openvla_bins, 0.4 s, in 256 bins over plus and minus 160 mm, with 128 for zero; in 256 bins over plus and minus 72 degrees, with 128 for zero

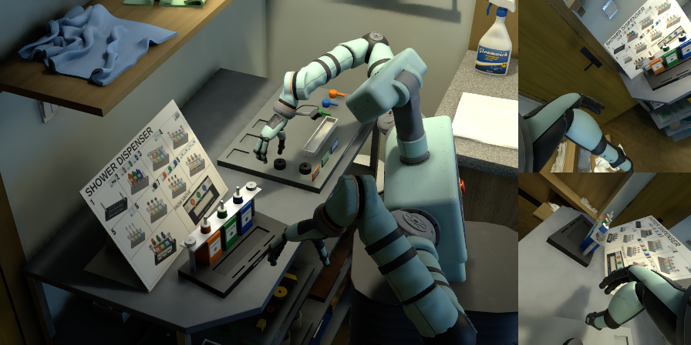R 35 -48 2058, 1 79 61, -80 37 -48, 43, tips 12 11 105, 20 67 105, 5 67 105. L 78 167 1436, 2 79 61, 99 7 -13, 81, tips 13 10 103, 18 -89 104, 3 -90 105. Base. Camera 1329, -2 -79 -61

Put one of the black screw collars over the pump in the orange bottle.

144 118 169 128 113 116 137 128 128 128 128 128 128 128 128 128 128 128 128 128 128 128 255 128 128 128 128 128 128 128 128 128 128 128 128
